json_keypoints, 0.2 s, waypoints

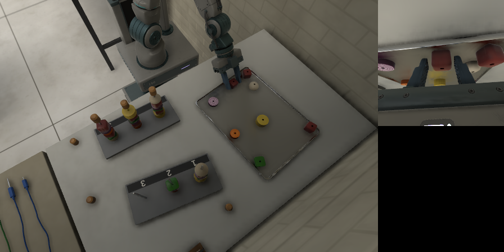R 473 184 25, 60 4 -80, -8 100 -1, 45. Base. Camera 804 -213 712, -35 20 -92, 51 86 -1
{"arm": {"points": [400.9, 179.1, 120.5, 475.8, 151.3, 25.2, 470.9, 216.5, 24.7]}, "base": [0.0, 0.0, 0.000]}

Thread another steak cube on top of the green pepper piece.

{"arm": {"points": [401.0, 179.0, 120.7, 475.5, 156.7, 25.4, 471.4, 211.0, 25.0]}}
